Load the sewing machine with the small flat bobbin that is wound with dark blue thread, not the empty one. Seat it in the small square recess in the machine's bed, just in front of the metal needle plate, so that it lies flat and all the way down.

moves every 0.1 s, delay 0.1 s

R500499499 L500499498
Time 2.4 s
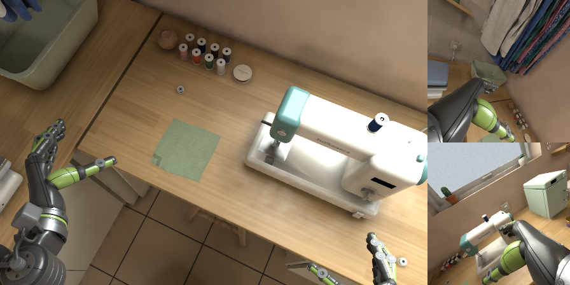C569 R556657257465545582592499540096t515488623i521606624m504606625r487607622l472604602e597678166 L444641302552540576583500444096t515512623i521394624m504394625r487393622l472396602e368639255

R500501499 L499501499
R499507498e500508500 L499507499e500509500
R499515498e500517500 L500515499e500517500
R500522499e500522500 L500521498e500522500
R500525499e500525498 L500525498e499524500
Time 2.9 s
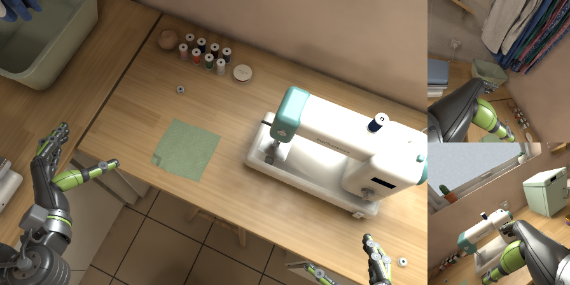C569 R556662257465546582592500540096t515488623i521606624m504606625r487607622l472604602e597681166 L444646302552540575583500444096t515512623i521394624m504394625r487393622l472396602e368643255

R500526499e500525498 L499526499e499524500
R500521499e500522499 L499521499e500522500
R499519499e500520500 L500519499e500520500
R499519499e500520500 L500519499e500520500
R500518499e500520500 L500518499e500520500
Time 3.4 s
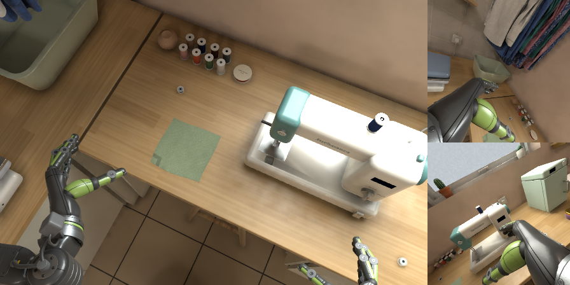C569 R556674257465545582592500540096t515488623i521606624m504606625r487607622l472604602e597694165 L444659302552540575583500444096t515512623i521394624m504394625r487393622l472396602e368655255

R500517499e500519501 L500517499e500519500
R500512499e500516504 L500512499e501517500
hold
hold
R500499499
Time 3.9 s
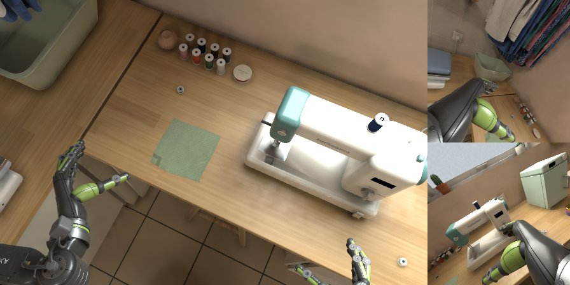C569 R556681257465545582592499540096t515488623i521606624m504606625r487607622l472604602e597703166 L444666302552540576583500444096t515512623i521394624m504394625r487393622l472396602e368664255

hold
hold
hold
Li499500500m500507500r500502500
Li497500500m500533494r500520501l501508504
Li495500500m501556473r501552487l503537506
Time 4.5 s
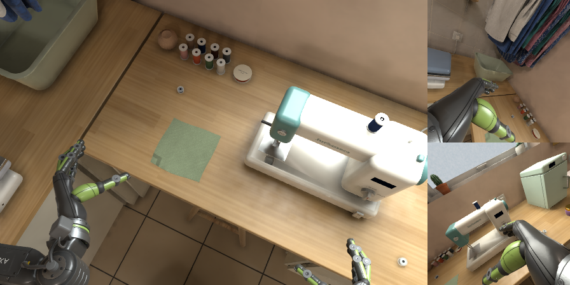C569 R556682257465546582592500540096t515488623i521606624m504606625r487607622l472604602e597703166 L444666302552540575583500444096t515512623i521394624m504398625r487395622l472396602e368664255

Li495500500m502552456r502563458l507561486
Lm502529460r502544447l507555457
Lr502516459l505528453
Lm501503492r501502485
Lm500501494l500499493
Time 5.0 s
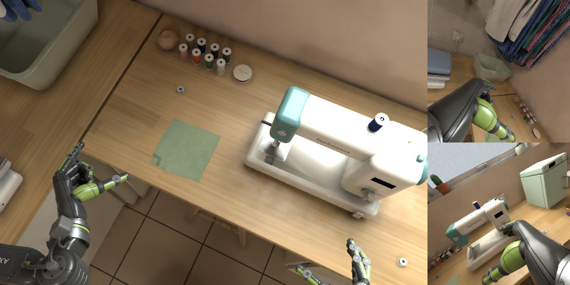C569 R556682257465546582592500540096t515488623i521606624m504606625r487607622l472604602e597703166 L444666302552540575583500444072t515512623i515395624m506456579r490460570l479462565e368664255

Lr500500498l500500498
Lm500499497r500499497l500500498
Lr500500498l500500498
Lr500499499
hold
Le498494495
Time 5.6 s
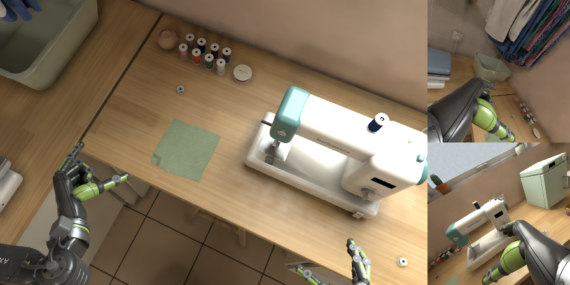C569 R556682257465546582592500540096t515488623i521606624m504606625r487607622l472604602e597703166 L444666302552540575583500444072t515512623i515395624m506456574r490460567l479461560e368664255

Le497488490
Le497485489
Le497485489
Le498484488
Le499484487
